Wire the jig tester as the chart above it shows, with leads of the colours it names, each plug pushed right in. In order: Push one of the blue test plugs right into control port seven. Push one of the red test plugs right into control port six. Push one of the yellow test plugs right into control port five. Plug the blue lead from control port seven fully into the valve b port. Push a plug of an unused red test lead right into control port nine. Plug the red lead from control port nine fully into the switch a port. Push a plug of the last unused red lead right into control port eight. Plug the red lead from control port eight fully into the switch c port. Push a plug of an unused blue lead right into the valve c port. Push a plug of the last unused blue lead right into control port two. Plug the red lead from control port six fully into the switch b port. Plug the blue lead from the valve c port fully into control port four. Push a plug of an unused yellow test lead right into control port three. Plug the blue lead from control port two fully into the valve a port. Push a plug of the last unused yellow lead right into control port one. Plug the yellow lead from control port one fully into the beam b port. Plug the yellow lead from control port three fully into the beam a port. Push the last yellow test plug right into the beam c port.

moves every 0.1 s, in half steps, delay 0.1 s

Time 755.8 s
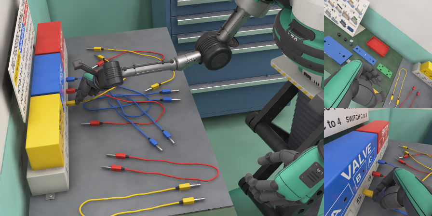C539 R423720542445583492485500599000t515541624i517552625m507544569r490541561l479540555e533687553 L538654395454557568558461572025t515474624i521433626m504433625r488432622l473431609e657606394

R520482507500502500500t500485500i499515500m500500505r500499503
R535464518500506500500t500491500i499510500m500500502r500500502l500500502e520512522
R548462538498518500500i500504500r500500501
R556472554498532500500
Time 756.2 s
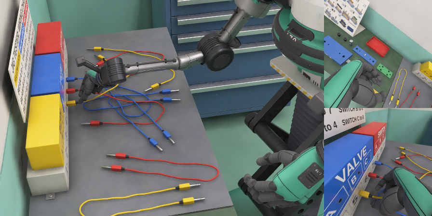C539 R427717544445583493487500599013t515527624i515566625m507543574r490540565l478540558e536688555 L538654395454557568558461572025t515474624i521433626m504433625r488432622l473431609e657606394

R557484566500540500500
R556492569500540500500l501499501
R554500571500540500500
R553506574500540500500
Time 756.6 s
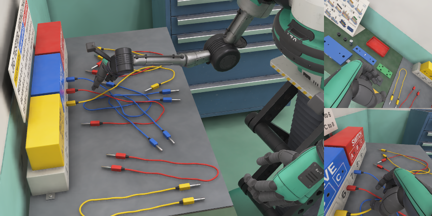C539 R438713556444583505510501599014t515526624i515567625m507543574r490540566l478540559e541691557 L538654395454557568558461572025t515474624i521433626m504433625r488432622l473431609e658606394

R547520573500540500500e517504512
R537532567498538500500
R518546547500530500500
R501550522500520500500
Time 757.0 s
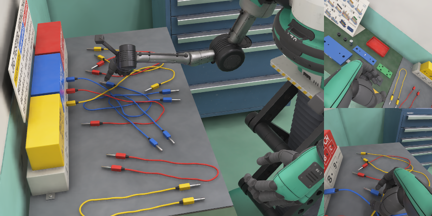C539 R447716570447583518536503593014t515526624i515567625m507543574r490540566l479539560e545692559 L538654395454557568558461572025t515474624i521433626m504433625r488432622l473431609e658606394

R493532506
hold
R500500500
hold
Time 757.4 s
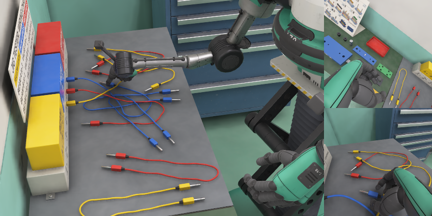C539 R447723574449583523545503589014t515526624i515567625m507543574r490540566l479539560e544692558 L538654395454557568558461572025t515474624i521433626m504433625r488432622l473431609e657606394

hold
R497504511492498485500
R493510520485496473500
R489514521485494471500
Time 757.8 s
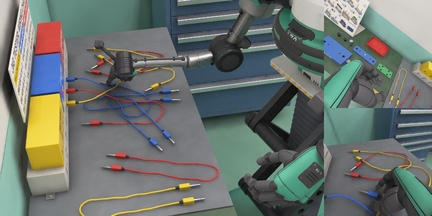C539 R447724575454586520544503590014t515526624i515567625m507543574r490540566l479539560e541690558 L538654395454557568558461572025t515474624i521433626m504433625r488432622l473431609e658606394

R487520513488494476500
R491520504
R494514501
R498510500
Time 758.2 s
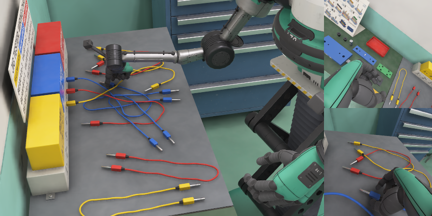C539 R445728577465593512542504591014t515526624i515567625m507543574r490540566l479539560e537688558 L538654395454557568558461572025t515474624i521433626m504433625r488432622l473431609e658606394

R498504500500500500500
hold
hold
Rt500502500i500498500
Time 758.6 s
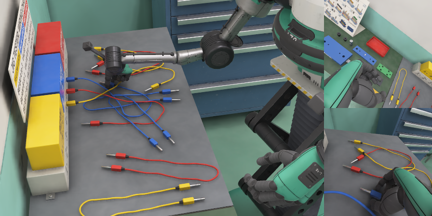C539 R445729577465593512542503591014t515527624i515567625m507543574r490540566l479539560e537688558 L538654395454557568558461572025t515474624i521433626m504433625r488432622l473431609e658606394

Rt500504500i500495500
hold
Rt500504500i500495500
Rt500503500i500495500
Rt500503500i500495500
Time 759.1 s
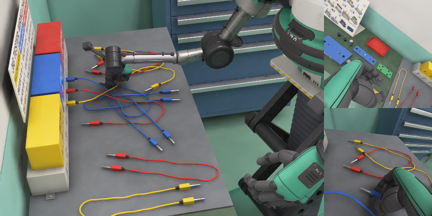C539 R445729577465593512542503591007t515531624i515562625m507543574r490540566l479539560e537688558 L538654395454557568558461572025t515474624i521433626m504433625r488432622l473431609e658606394

Rt500503500i501495500
Rt500503500i500498500
Rt500503499i501495498
Rt501509497i502489496m500500498r500500498l500500498
Rt501515494i503483493m500500497r500500497l500500497
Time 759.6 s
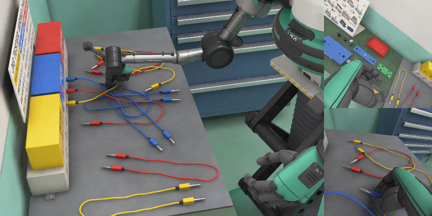C539 R445729577465593512542503591003t515533624i516559626m507543574r490540566l479539560e537688558 L538654395454557568558461572025t515474624i521433626m504433625r488432622l473431609e658606394

Rt502516495m500500497l501500497
Rt502516495m500500497r500500497l501500497
Ri503484494m500500497r500500497
Rm500500497l500500498
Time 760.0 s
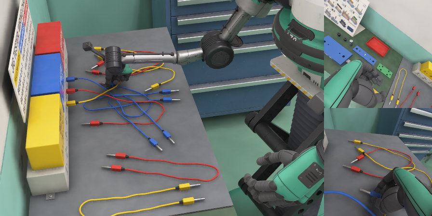C539 R445729577465593512542503591002t515534624i516557625m507543571r491540563l479539556e537688558 L538654395454557568558461572025t515474624i521433626m504433625r488432622l473431609e658606394

Rm500500497r499500497l500500498
hold
Rm500500497r500500497l500501498
R500488500
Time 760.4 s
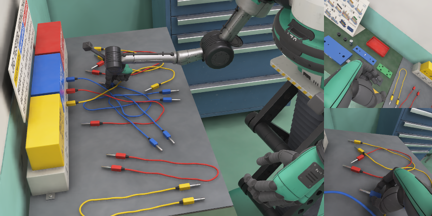C539 R445729577465593512542503591002t515534624i517557625m507544567r490540560l479539554e537688558 L538654395454557568558461572025t515474624i521433626m504433625r488432622l473431609e658606394

R500466500m500500497r500501498l500501498
R499442494500492500500
R496428483502480500500
R491430465504470499500m500501499r500501499l500501499e501500514
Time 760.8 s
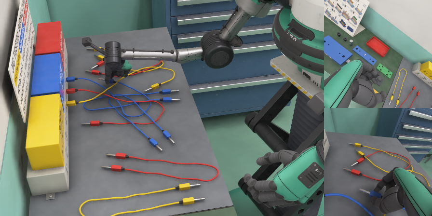C539 R445723576465593512540504592002t515534624i517557625m507544564r490540557l479540552e537688558 L538654395454557568558461572025t515474624i521433626m504433625r488432622l473431609e658606394

R485438446504466499500e496498509
R481452431502464500500
R478460425502464500500m500501499r499502499l500501500
R473468422502464500500
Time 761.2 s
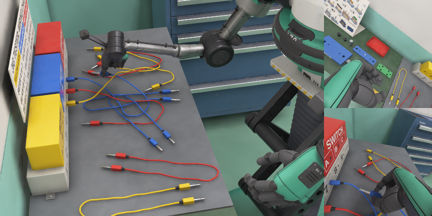C539 R443711566463593506518501598002t515534624i517557625m507545563r490541556l478541551e536688560 L538654395454557568558461572025t515474624i521433626m504433625r488432622l473431609e658606394

R469470425502466500500
R464478439502472500500
R459486459502480500500
R464494478
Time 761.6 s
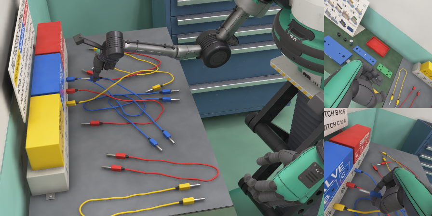C539 R437705552464593499495499600003t515534624i517557625m507545562r490543556l478542551e533686556 L538654395454557568558461572025t515474624i521433626m504433625r488432622l473431609e657606394

hold
Rt504516495
hold
hold
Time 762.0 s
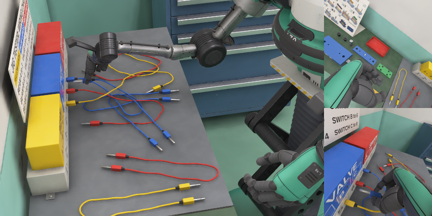C539 R432704549464593498491499600003t515534624i517557625m507545562r490543556l478542551e530684554 L538654395454557568558461572025t515474624i521433626m504433625r488432622l473431609e657606394

hold
hold
hold
hold
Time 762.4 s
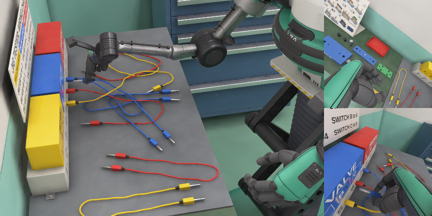C539 R432704549464593498491499600003t516534624i517557625m507545562r490543556l478542551e530684554 L538654395454557568558461572025t515474624i521433626m504433625r488432622l473431609e658606394

hold
hold
hold
hold
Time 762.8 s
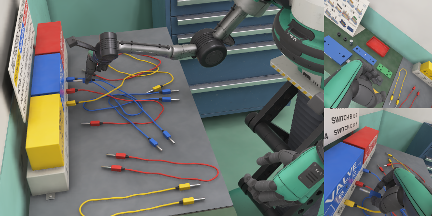C539 R432704549464593498491499600003t516534624i517557625m507545562r490543556l478542551e530684554 L538654395454557568558461572025t515474624i521433626m504433625r488432622l473431609e658606394

hold
hold
hold
hold
hold
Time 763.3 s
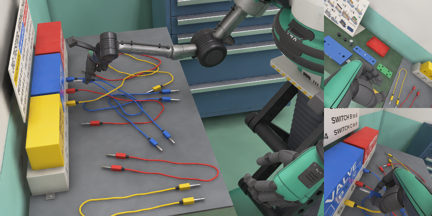C539 R432704549464593498491499600003t516534624i517557625m507545562r490543556l478542551e530684554 L538654395454557568558461572025t515474624i521433626m504433625r488432622l473431609e657606394

hold
hold
hold
hold
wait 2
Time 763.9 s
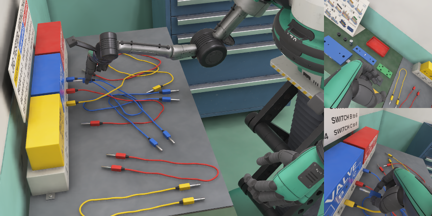C539 R432704549464593498491499600002t516534624i517557625m507545562r490543556l478542551e530684554 L538654395454557568558461572025t515474624i521433626m504433625r488432622l473431609e657606394

R496500499500498500500
R491500498500498498500
R489498497
R489498497
R489500497
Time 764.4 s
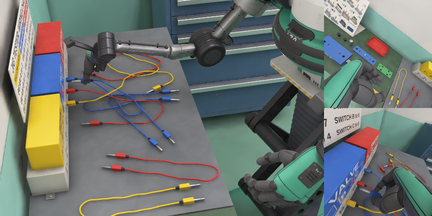C539 R430704548464593497490499600003t516534624i517557625m507545562r490543556l478542551e528683553 L538654395454557568558461572025t515474624i521433626m504433625r488432622l473431609e658606394

R489500497500498498500
R489498497
R489498497
R489498497
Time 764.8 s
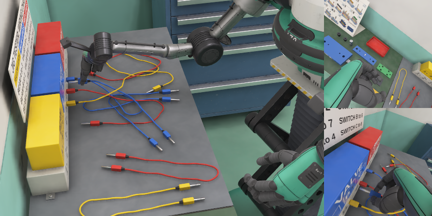C539 R428704548465594497489499599003t516534624i517557625m507545562r490543556l478542551e526681552 L538654395454557568558461572025t515474624i521433626m504433625r488432622l473431609e658606394

R489500497500500498500
R489500497
R489500497
R489500498
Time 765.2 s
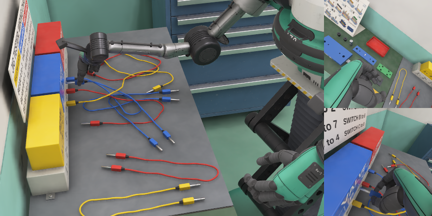C539 R426704547466594497489500599003t517534624i517557625m507545562r490543556l478542551e525680551 L538654395454557568558461572025t515474624i521433626m504433625r488432622l473431609e658606394

R489498498
R489498498
R491498498
R494500499
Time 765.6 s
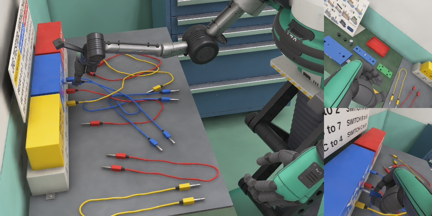C539 R424704547466594497489500599003t517534624i517557625m507545562r490543556l478542551e523679550 L538654395454557568558461572025t515474624i521433626m504433625r488432622l473431609e658606394

R491500498
R489500498
R489498498
R489498498
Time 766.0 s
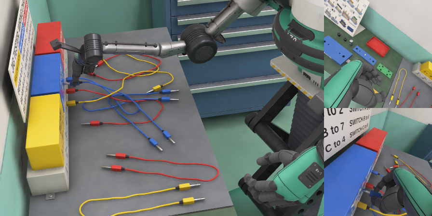C539 R422704546466594497490500599003t516534624i517557625m507545562r490543556l478542551e522677550 L538654395454557568558461572025t515474624i521433626m504433625r488432622l473431609e658606394

R489500498
R487500497
R487498497500498500500
hold
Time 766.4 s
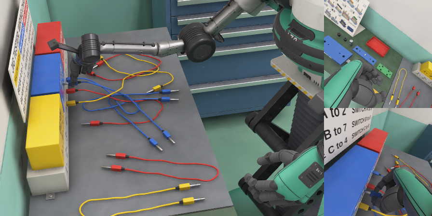C539 R420704546466594497490500599002t515534624i517558625m507545562r490543556l478542551e520676549 L538654395454557568558461572025t515474624i521433626m504433625r488432622l473431609e658606394

R494500499
hold
hold
R500500500t503512496i501488495
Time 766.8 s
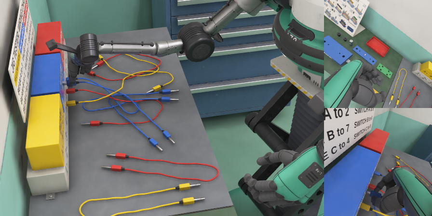C539 R419704546467594497489500599002t515534624i517558625m507545562r490543556l478542551e519675548 L538654395454557568558461572025t515474624i521433626m504433625r488432622l473431609e657606394

R502500500t501504499i500496499
Rt500499500i500501500
R504500501500500502500t500499500i501501500
R517500504499498515500t500498500i501502500
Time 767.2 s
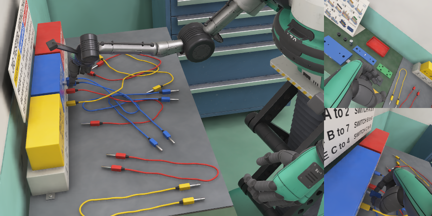C539 R419704546466594497489500599005t515533624i516559626m507545562r490543556l478542551e520675549 L538654395454557568558461572025t515474624i521433626m504433625r488432622l473431609e657606394

R530502505496498528500t500498500i500502500
R537504508494496534500t500497500i500503500e568556543
R534502506493496532500i499503500m500500502r500499501l500499501e566546542
R521502503495498522500t500499500m500497504r500499502l500500503
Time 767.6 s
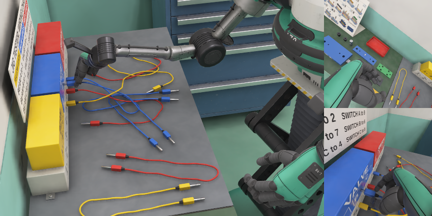C539 R424704547450586493487500599008t515530624i517562626m507545562r490543556l478542551e529683554 L538654395454557568558461572025t515474624i521433626m504433625r488432622l473431609e658606394

R508500500m500498507r500498506l500499504
Ri499501500m500499504r500499504l501498506
Rt500502501i500496500m499501508r500499508l501497506
Rt500504501i500494500
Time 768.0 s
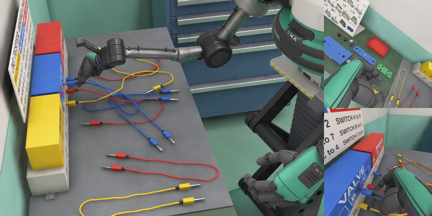C539 R426704547444582492486500599009t515530624i516564626m507543568r490541561l478540556e534687557 L538654395454557568558461572025t515474624i521433626m504433625r488432622l473431609e658606394

hold
Rt499506500i500494500
Rt500507500i501494500
Ri501494500
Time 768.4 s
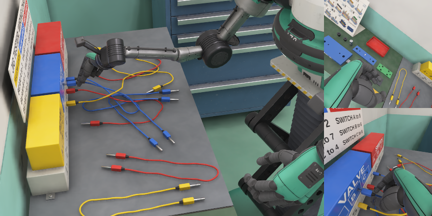C539 R426704547444583492486500599000t515536625i516556626m506544574r490540566l478539559e534687557 L538654395454557568558461572025t515474624i521433626m504433625r488432622l473431609e658606394

Rt500507499i501494499
R498500500i501494498
R494500499t501510497i502489497m500500498r500500498l501501499
R489500498m500500497r500500497l501501498
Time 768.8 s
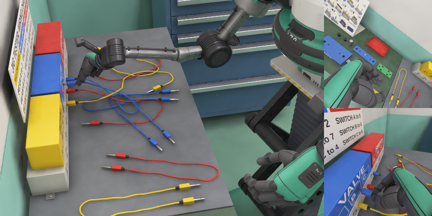C539 R426704547444583492486500599000t515538625i516554626m506544574r490540566l478539559e534687557 L538654395454557568558461572025t515474624i521433626m504433625r488432622l473431609e658606394

R487500497t501510497l501500497
R485500496i501491497m500500497r500500497l500500497
R483502496500498500500m500500497
R480502495
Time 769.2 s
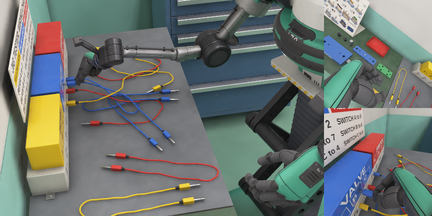C539 R425704547445583492487500599000t513540625i517552626m506544571r490540563l479539556e533686556 L539654395454557568558461572025t515474624i521433626m504433625r488432622l473431609e658606394

R478502495r500501498l500501499
R474502494
R472504495
R472504495
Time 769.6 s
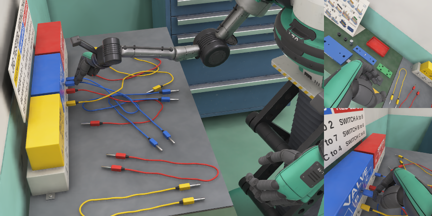C539 R423704546445583492486500599000t513541624i517551626m506544569r490541561l478540555e531685556 L539654395454557568558461572025t515474624i521433626m504433625r488432622l473431609e658606394

R478504495
hold
hold
R483504496
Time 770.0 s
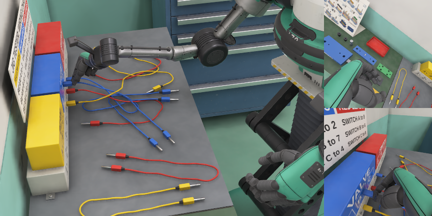C539 R422703546445583492486500599000t513540625i517551626m506544569r490541560l478540555e530684555 L539654395454557568558461572025t515474624i521433626m504433625r488432622l473431609e658606394

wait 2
R496502499500500502500t503506498i501494498r500500501
R506500501t503498499i500502500m500499502r500500502l501500502
R509500502t502490500i499512500m500499505r500498503l500500503
R509496502t501487500i498515500m500500505r500498504l500500502
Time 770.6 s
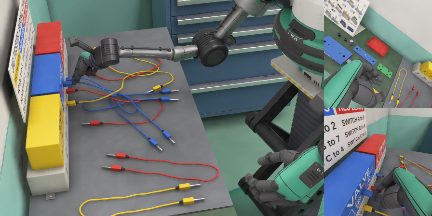C539 R422703546444583492486500599000t514540624i517552626m506544569r490541561l478540555e531685555 L538654395454557568558461572025t515474624i521433626m504433625r488432622l473431609e658606394

R518480508i498516499m500500502r500499503l500500502
R530462522500498500500i499508500m500500501
R537460553500492500500i500503500r500501501
R537472584500488500500m500500501l500499501e540514573
